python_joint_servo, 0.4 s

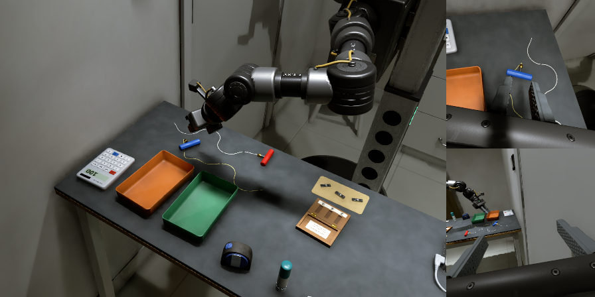R joints 49 39 -19 119 -57 13 -108, 505 -105 316, 19 98 -7, 98 -18 13, 110. L joints 68 114 -80 107 -43 23 -111, 333 635 123, 55 -26 -79, -41 -91 1, 28. Torso joints 642. Camera -193 1435 909, 36 -65 -67, -85 -52 6
right.servo_j([0.849, 0.673, -0.330, 2.084, -0.988, 0.234, -1.890])
right.gripper.move(0.110)
left.servo_j([1.186, 1.992, -1.401, 1.859, -0.752, 0.403, -1.945])
left.gripper.move(0.028)
torso.move(0.642)

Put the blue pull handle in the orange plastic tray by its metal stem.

left.servo_j([1.162, 1.948, -1.494, 1.818, -0.679, 0.386, -2.010])
